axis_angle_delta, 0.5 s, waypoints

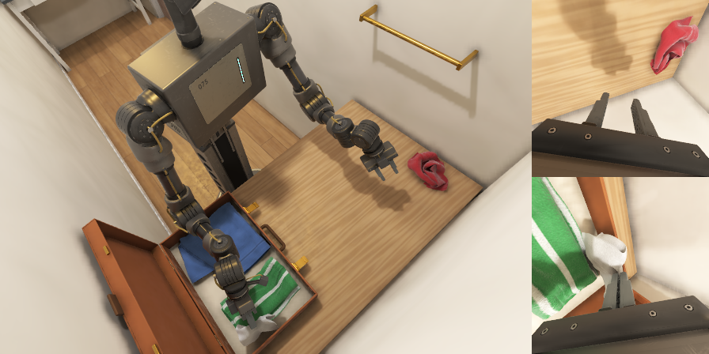R 588 -457 930, 57 -34 -75, 76 -12 64, 2. L 639 240 962, 55 11 -83, 44 80 40, 40. Base. Camera 749 -359 1927, -41 28 -87, 74 66 -14

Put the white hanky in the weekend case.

right position: -8.8 1.4 -6.4; rotation: 0.12 0.99 0.05 1.8; gripper: 0.2
left position: 0.0 0.0 0.0
base: 0.0 0.0 0.0
